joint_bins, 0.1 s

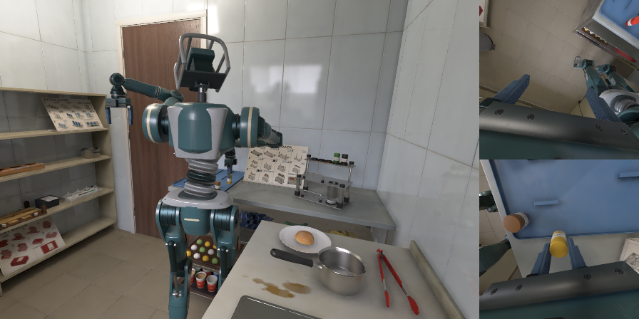R joints 73 22 -93 90 74 -81 -17, 455 -59 86, 1 0 -100, 100 -6 1, 31. L joints 110 0 58 122 55 104 47, 154 472 425, 0 0 -100, 0 -100 0, 110. Torso joints 479. Base. Camera -991 -294 519, 97 12 -22, 13 -99 3

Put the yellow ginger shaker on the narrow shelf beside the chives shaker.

131 140 130 137 131 125 125 2 128 128 128 128 128 128 128 255 128 128 128 128
